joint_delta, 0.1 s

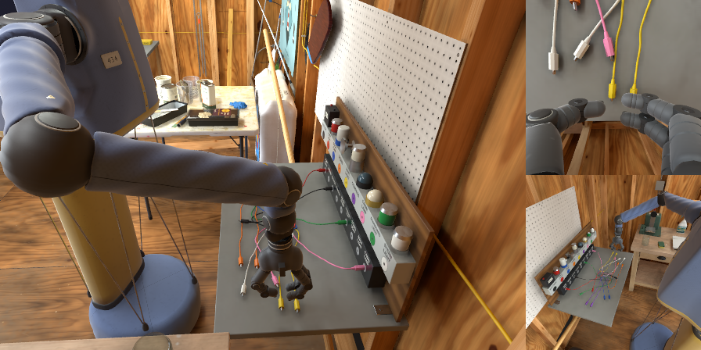R joints 86 48 -111 94 -64 -9 118, 778 -369 57, 7 -2 -100, 95 30 6, 21, tips 0 -23 158, 15 21 160, -15 22 160. Torso joints 852. Base. Camera 875 -969 837, -21 81 -54, 97 26 1

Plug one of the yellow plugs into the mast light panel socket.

R489499501505514483508500t500501500i500501500m500500500 B500500500
